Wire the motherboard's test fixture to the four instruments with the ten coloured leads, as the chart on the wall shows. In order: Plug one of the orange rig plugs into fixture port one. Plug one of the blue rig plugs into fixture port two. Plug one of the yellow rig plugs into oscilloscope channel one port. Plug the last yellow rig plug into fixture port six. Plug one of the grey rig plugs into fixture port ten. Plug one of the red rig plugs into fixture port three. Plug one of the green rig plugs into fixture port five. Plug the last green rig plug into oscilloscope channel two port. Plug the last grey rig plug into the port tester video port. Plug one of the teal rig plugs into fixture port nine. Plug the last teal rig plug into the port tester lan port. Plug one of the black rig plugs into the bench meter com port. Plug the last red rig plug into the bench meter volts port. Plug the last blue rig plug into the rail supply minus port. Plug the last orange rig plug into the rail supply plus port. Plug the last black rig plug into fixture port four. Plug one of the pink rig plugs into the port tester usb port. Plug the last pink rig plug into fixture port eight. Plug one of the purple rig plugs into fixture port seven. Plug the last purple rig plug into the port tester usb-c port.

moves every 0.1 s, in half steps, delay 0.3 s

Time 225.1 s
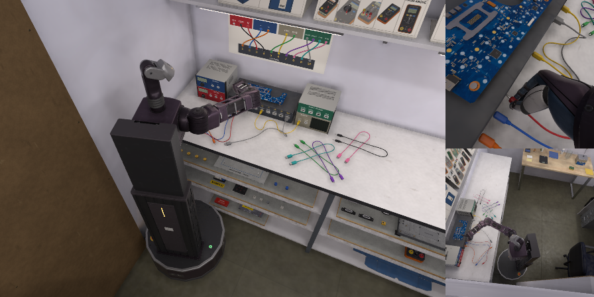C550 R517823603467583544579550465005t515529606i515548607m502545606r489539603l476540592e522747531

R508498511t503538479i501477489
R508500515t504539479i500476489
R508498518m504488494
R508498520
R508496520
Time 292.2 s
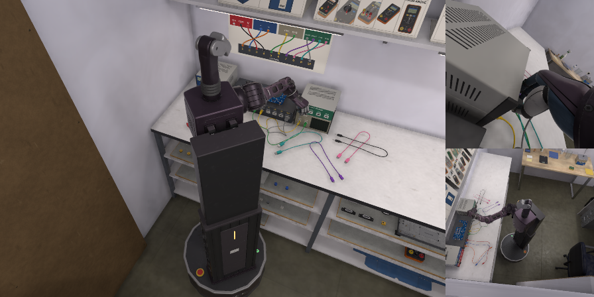C550 R598802565512599501585491448014t509526604i520551606m504553607r489543602l477544592e527744528

R501498509t508536483i497478491m500486494
R503498512t509537482m501485494
R502498515i497477490
R504498514l500499500
R504498514
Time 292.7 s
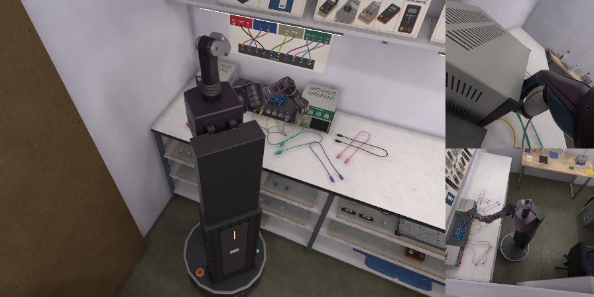C550 R598802566512599501585491448014t507526604i517552606m502554607r490543602l477544592e528744528

R503500517
R503498517i498476490m500483493
hold
Rt512536482
R499500510
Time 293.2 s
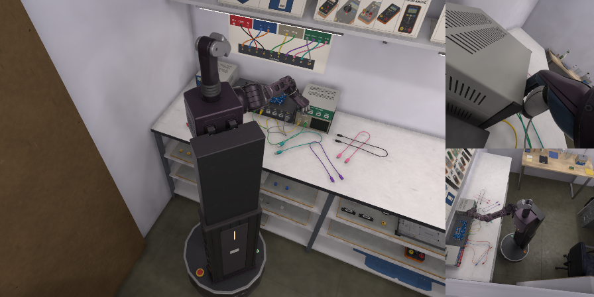C550 R599802567512599501584490447013t505527604i519551606m504554608r490544602l477543592e532742529

hold
hold
R498500504t511533485i500479491m500486494r500498499l499501500
R498498497t509516495i501493497m500496496r500504500l497510501
R497498495t508494500i500510499m500507497r499519501l499519501
R496498498t506487500i497513499m499512498r500522500l501520500
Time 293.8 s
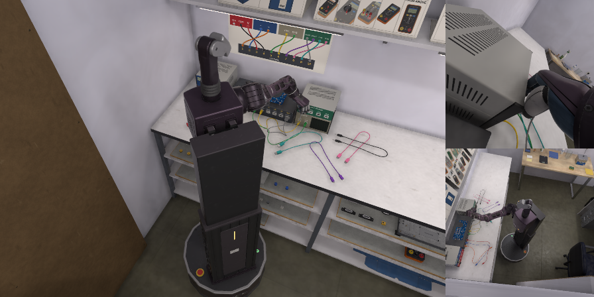C550 R599802568512599501584491447013t505527604i516552607m504554608r489544602l477543592e532741529

R496494493t506484500i499515498m499511498r500521500l501513499
R494490490t503486500i499511499m500507500r501509499l501508499
R494480487t501494500i499504500m500502500r500502500
R491472485t499500500i499499500
R486466478t499503500e458502505
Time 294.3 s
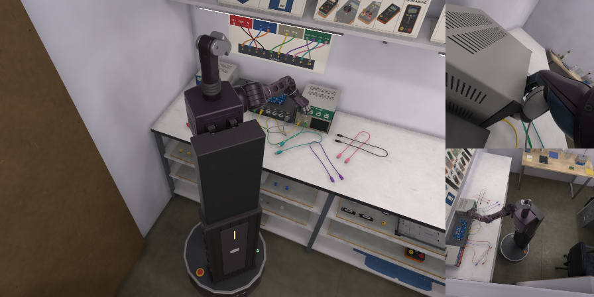C550 R599801567512599502585491448039t513514604i518565605m503565605r490566602l476565592e529743528

R481464469500498500500e444506501
R478460464508482498500e426518487
R476460461514460496500
R478464464522438494500
R484472470525424494500e452552433
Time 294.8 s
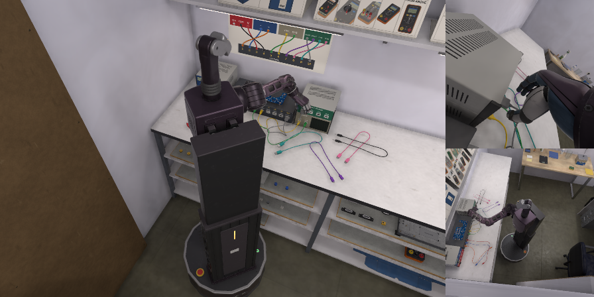C550 R596794562512599503585491449041t513513604i517566605m503566605r489566602l476568592e520745529

R490478476527416498500e494564417
R492482479524410501500
R491486482519408505500
R488488481516406507500
R487490480511406507500e611542399
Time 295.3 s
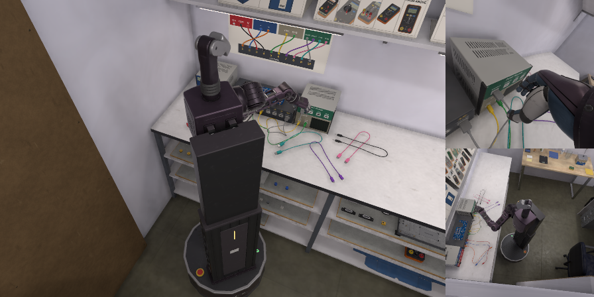C550 R592788556507597525600494495040t513513604i517566605m503566605r489566602l476568592e505756516

R486490481507406507500e638530380
R484494477500404504500e660506364
R482496474496404505500e662478374
R479498470493406500500e654452396
R475498471494406494500e642432417
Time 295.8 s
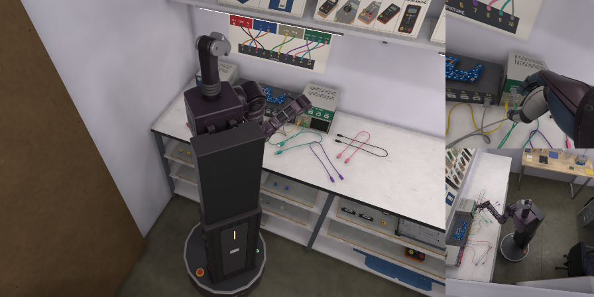C550 R588785552477593529569494572040t513513604i517566605m503566605r489566602l476568592e526768491

R473498467495408489500e627420436
R471498464496410486500e614412453
R469498461498410482500e600408464
R469500458502412477500e586406475
R473500460505424478500e567416482
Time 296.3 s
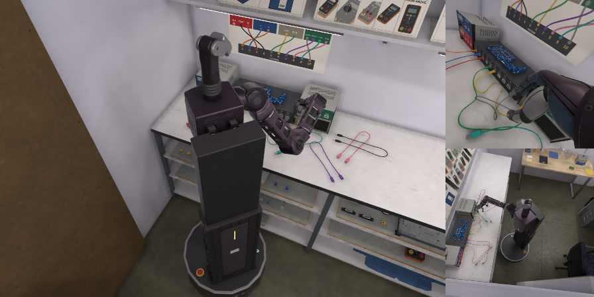C550 R582784544470595502496497600040t513513604i517566605m503566605r489566602l476568592e561757465

R476502465507436481500e547434488
R479502470506456487500e529456489
R484500477505472492500e516472488
R490498487502488496500
R494500494
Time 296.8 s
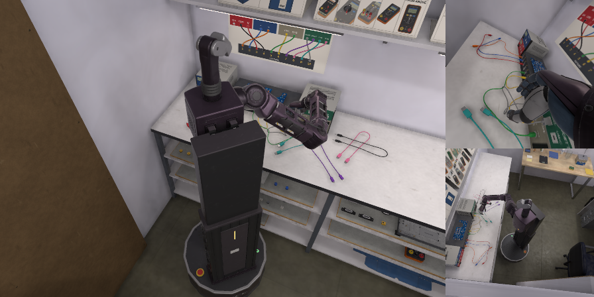C550 R576784534490599493437499577040t513513604i517566605m503566605r489566602l476568592e579737458

hold
hold
hold
hold
hold
R497500502
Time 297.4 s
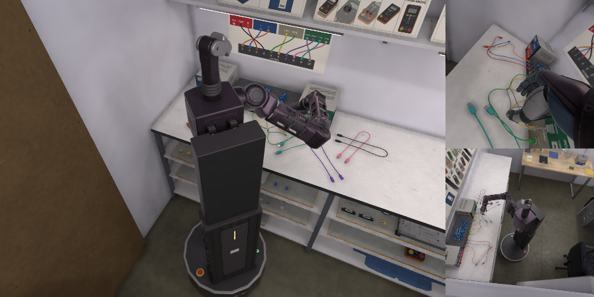C550 R574784532493600493431500572040t513513604i517566605m503566605r489566602l476568592e581733456

hold
hold
R498500501
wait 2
B503503497
B511511489
B522522479
B532531470
B538537464
B539538462
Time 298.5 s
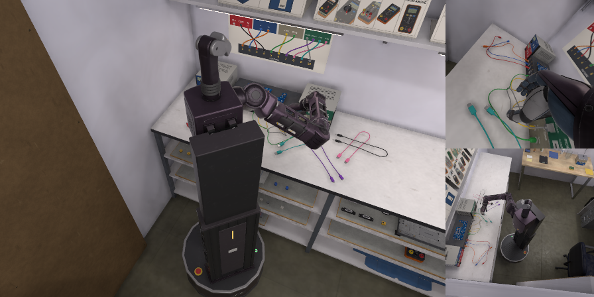C550 R573785532492599494432499574040t513513604i517566605m503566605r489566602l476568592e579734456

B536535465
B529528472
B519518482
hold
hold
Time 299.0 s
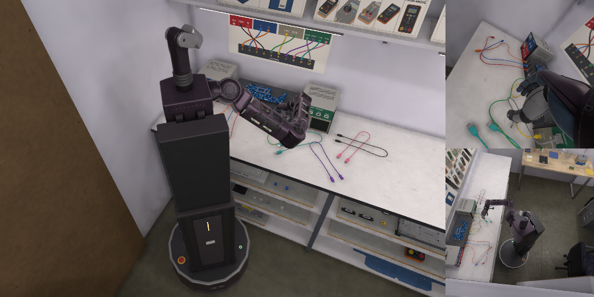C550 R559784533492600494442500581040t513513604i517566605m503566605r489566602l476568592e557734456

hold
hold
hold
hold
hold
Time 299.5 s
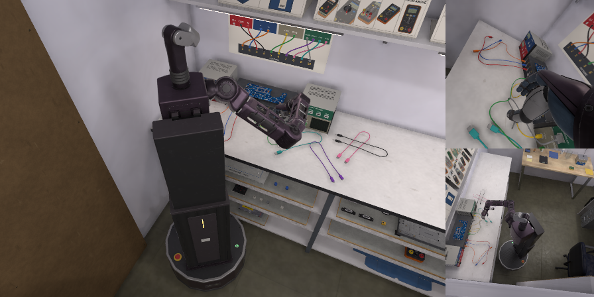C550 R559785533491599495444499583040t513513604i517566605m503566605r489566602l476568592e552734457

hold
hold
hold
hold
R496502501
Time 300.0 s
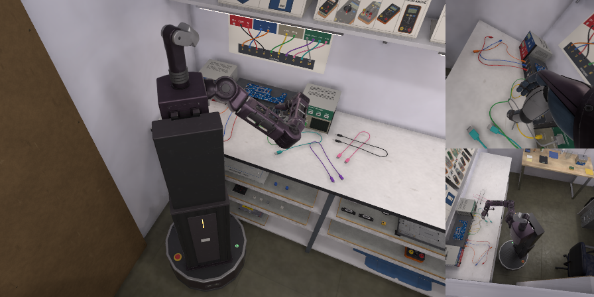C550 R558784533492599495444500583040t513513604i517566605m503566605r489566602l476568592e552734457

R498510501e501512502
R498526501e501526502
R498542501e500542503
R498554501e498548504
R497554500e498550504
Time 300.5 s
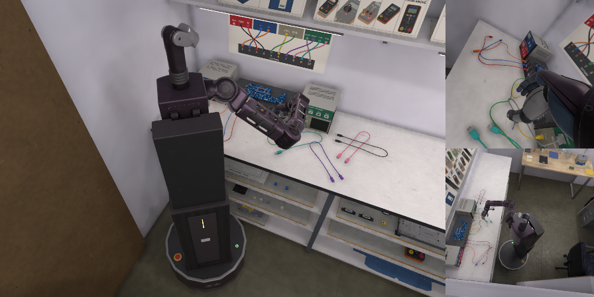C550 R558786533492600495444500583040t513513604i517566605m503566605r489566602l476568592e552734457

R497550500e500548503
R496546501e501546502
R497542503e501546502
R498542501e501546502
R498540501e501546502
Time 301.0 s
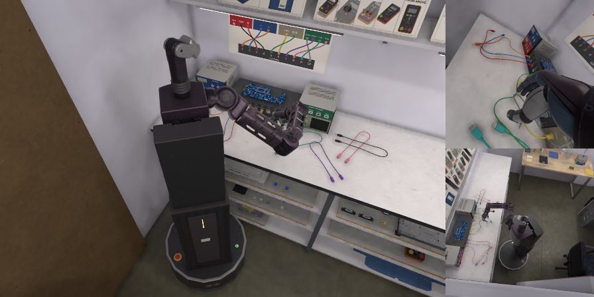C550 R558799533492599495444500583040t513513604i517566605m503566605r489566602l476568592e552745457

R498532501e503540500
hold
hold
hold
hold
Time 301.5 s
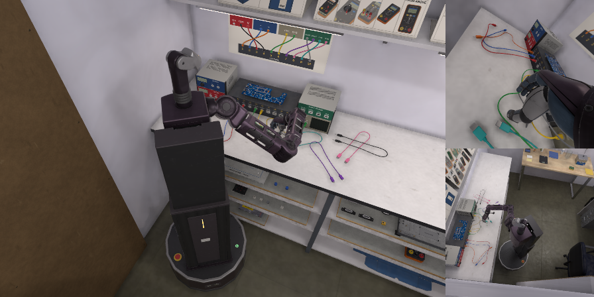C550 R558808533492600495444500583040t513513604i517566605m503566605r489566602l476568592e552756457

R497502500
hold
R507500502t500503500i500499500m500499500r500496500l500497500
R524498506498500501500t501515498i500493499m500496499
R542510511498498504500t500505500i500498500m500499500r500497500e522480531
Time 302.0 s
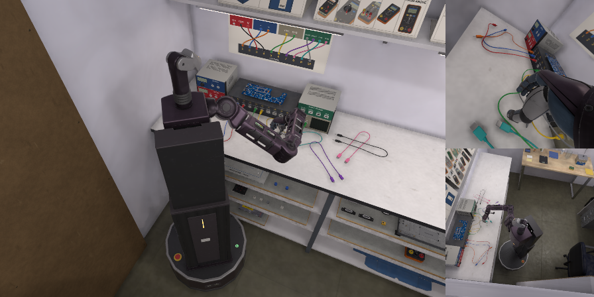C550 R558808533492599495444500583040t513513604i517566605m503566605r489566602l476568592e552757457

R557530514500498506500t501516496i500491499m500495499e527480549
R559554512498498504500t499494501i500501501m500499501e525486558
R545566509500498503500e512504559
R527564506
R511552504t500496501
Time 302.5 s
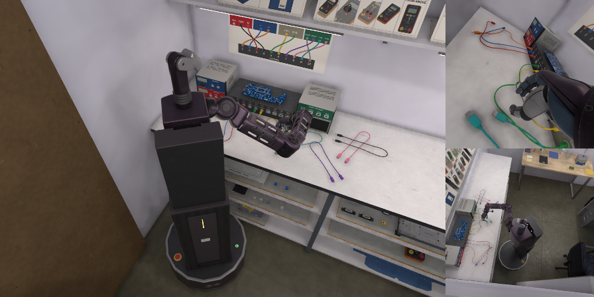C550 R565810534489599494443499582027t513523603i517561605m503563605r489563602l476565592e555754462

R501534502499500498500
hold
R497504500
hold
hold
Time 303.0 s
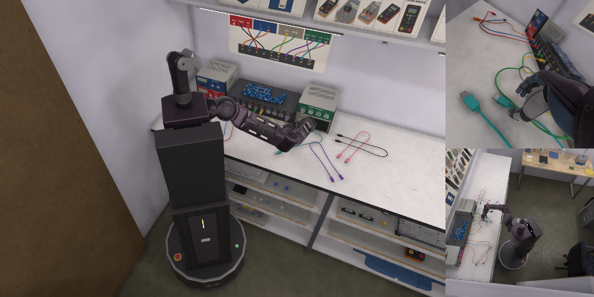C550 R572825535487599493442498582034t512516605i517562605m503563605r489563602l476565592e556757472

R490498495t500506500i500495500m500495500r500495500l501495500
R484498488500498500500
R476500481i500495500m500494500r500495500
R467502478500496500500t500505499m500498499r500497500l500496500
R462506475500494500500t501513496i500493498m500496498
R458508470500494500500t500504499i500497499m500498499l500498500
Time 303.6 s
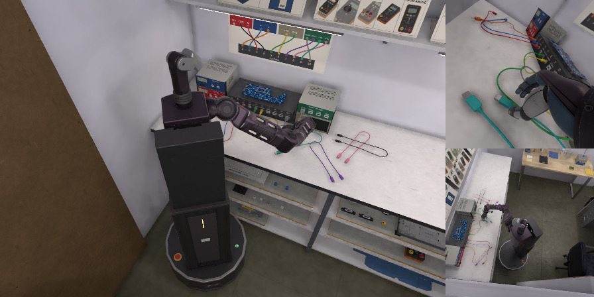C550 R571825534488599493442498581026t512520605i517559605m503559606r489559602l477561592e555758471

R457516469500496500500t501508498i500495499m500497500
R459520472t500493502i500503501m500501501
R469526480500498500500
R478528487
R488524495
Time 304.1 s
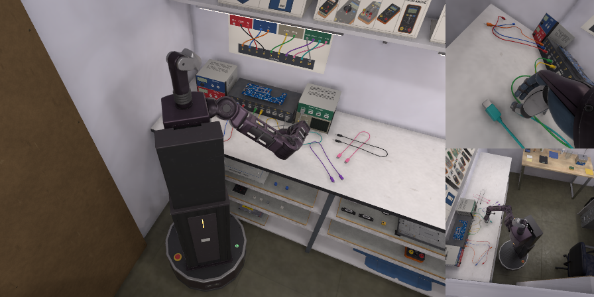C550 R562827528488599493439499579012t513530603i517553604m503554604r489556602l477558592e553759462

R493518498
R498510501
R505504506
R512502511
R519500515t499500500m500501501
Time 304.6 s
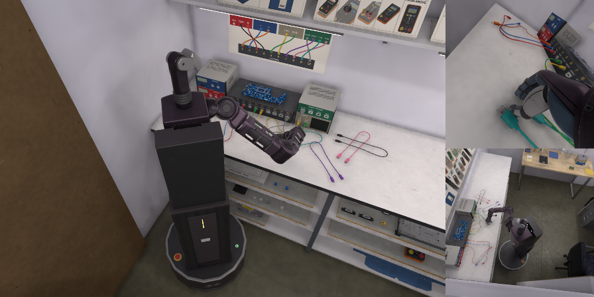C550 R558833525488599493438498579020t513523604i517556605m503556605r489556602l477558592e550762460

R520500520
R521500521
R520500520500500500500
R520502517
R519502518m499502501
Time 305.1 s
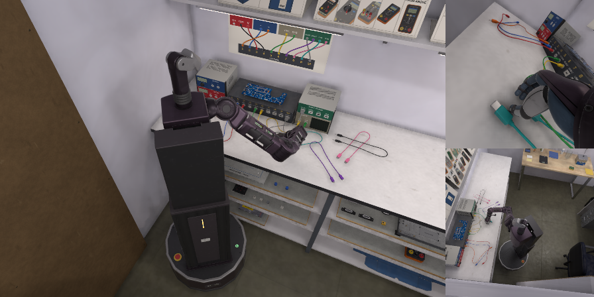C550 R561833527488599493438498579019t513523604i517556605m504555605r489556602l477558592e551762463

R521502518
R521502518m499502502
R519502518
R512502514
Rm500503502
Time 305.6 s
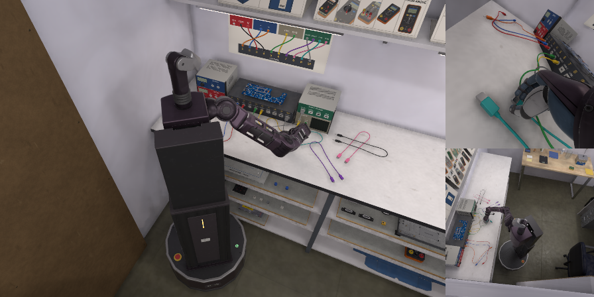C550 R566833531488599493438498578019t513523604i517556605m503555605r489556602l477558592e552763470

Rm500504502
hold
Rm500505502
R501502502499514498500t500505500i500496500m500496500r500495500l500495500
R507504502499536498500e498500470
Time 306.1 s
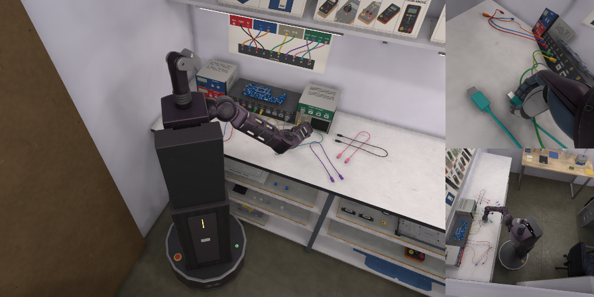C550 R569833534488599493438498578019t513523604i517556605m503554605r489556602l477558592e553763474

R508504501500542500500t500505500i500496500m500495500r500495500l500495500
R506504498500528500500t500499500i501500500m500496500r500495500l500494500
Rt500502499i500499499m500501500r500495500
Rt501512496i500493498m500498499r500495500
Rt502522492i499489496m500496498
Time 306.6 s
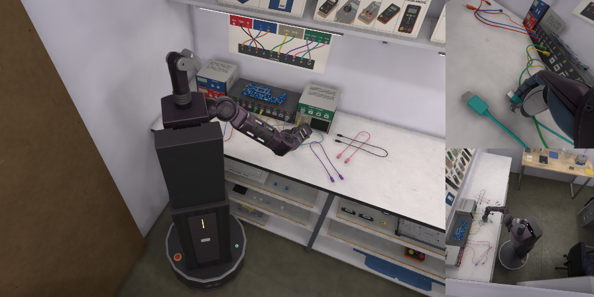C550 R570833534487599495452498588013t513526605i517553605m504551605r490552602l477553592e552762470

Rt503526490i499486496m500494498
hold
hold
Rt502524490i500485495l500499500
Rm500492497
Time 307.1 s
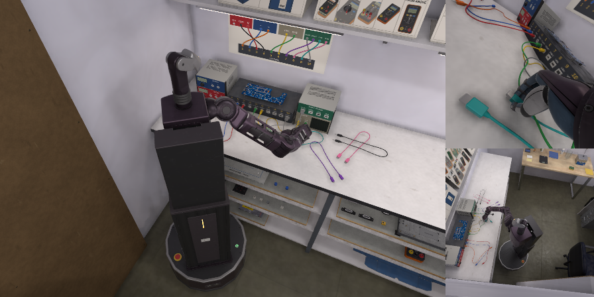C550 R571833534487599496456498590010t513529604i517553605m504550605r489548603l477548592e552763469

Rr500499500l500499500
Rt502520492i500487496m500494498r500501500l500501500
R499502498t501508497i500494498m500499499r500505500l500505500
R501502502t500496500i501501499m500504500r500507499l501506500
R505502503t500493500i501502499m500505500r500508500l500506500
Rt500493500m500505501r500506500l500506500
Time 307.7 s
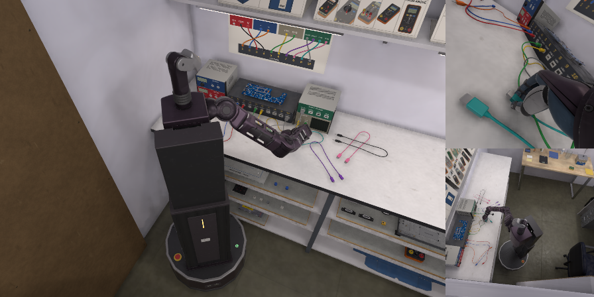C550 R571833534487599496456498590010t513530604i517553606m503551605r489546603l477548592e552763469

R501502502t499494500i500502500r500504500
R498502501i500501500m500504501l500503500
hold
Rm500505502
Rt500501500m500503501r500496500l500496500
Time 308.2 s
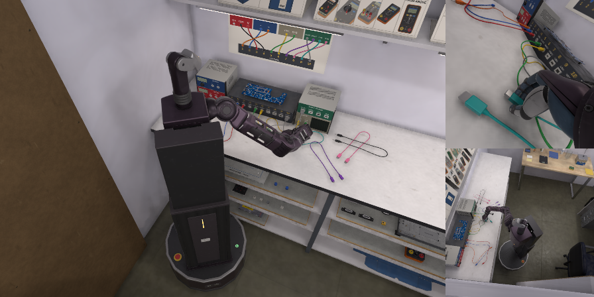C550 R572833534487599496456498590020t513523604i518556605m503554604r490555602l477557592e552763470

Rt500508499i500497500m500500501
Rt501516496i499493498m500497500
Rt502523492i499489497m500495499
Rt502520492i499489497m500494499r500498500l500498500
Rr500498500
Ri500488496m500494498r500498500l500498500
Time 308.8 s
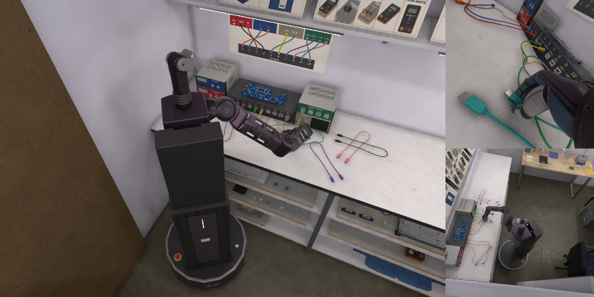C550 R572833534487599496456498590013t513528603i518554605m503554604r490552602l477554592e552763470

Rt502518493i500487496m500493498r500498500l500498500
Rr500498500
hold
Rt503519492i499486496m500492498r500498500l500499500
hold
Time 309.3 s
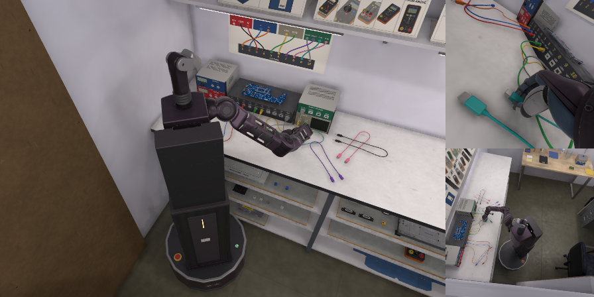C550 R572833534487599496456498590010t513531603i518554605m503553604r490550602l477551592e552763470

hold
R480494502
R463480506t502520491i500485495m501492497r500499500l500498500
R451460529t502517493i500487496m501493498
R454444554500508500500t501514495i500489496m501494498
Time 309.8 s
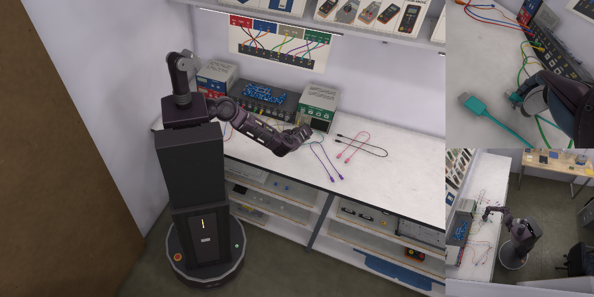C550 R572833534487599496456498590010t513531603i517554606m503553605r490548602l477550592e552763470

R469446567498538501500t502515494i500488496m500493498
R486456566498572501500t501514495r500499500
R495468555500588500500t502517493i500488496e501490483
R496474546503592500500t502521491i500486495m501492497e484518485
R495480539503592500500t502522491i499485495e460554490
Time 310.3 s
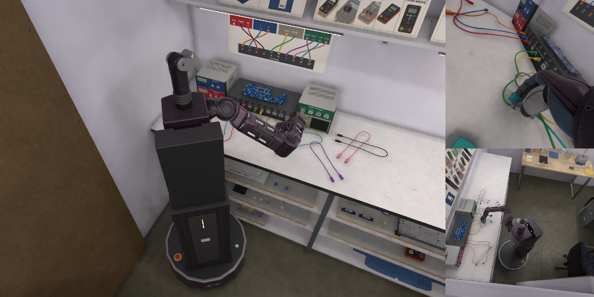C550 R563825541487599496460499592010t513531603i517553606m503552606r490547602l477548592e554759467

R496484535502596499500i499485495e436584503
R499486530502596499500t502522490m500491496e422596523
R500490524502598499500
R497494521500598500500
R495498518497596500500
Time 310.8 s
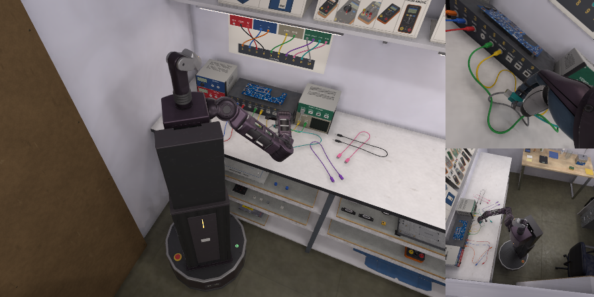C550 R562818554488599506539499592009t513531604i517553606m504552606r490546602l477548592e548766464

R495500512497574500500
R502492514503550497500e405552570
R501498504500532497500t502520492m501491497r500498500l500499500e338562597
R490508498496526501500t502521491e344546595
R483516496494526502500t503522490i499484494m501491496e401518569
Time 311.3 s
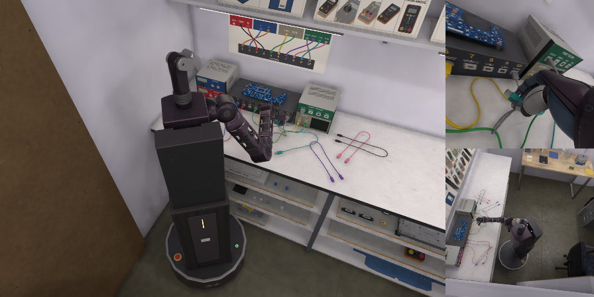C550 R563816559495599514590499543009t513531603i517553606m503552606r490546602l477548592e529784478

R493508501497526500500t503523490m500490496l500499500e447502549
R497506503497528500500t502521491i500486495m500491496e456498547
R495506504497546500500t502523490i500484494e439488572
R493510504499570498500e418472607
R490516506500578500500e422460614
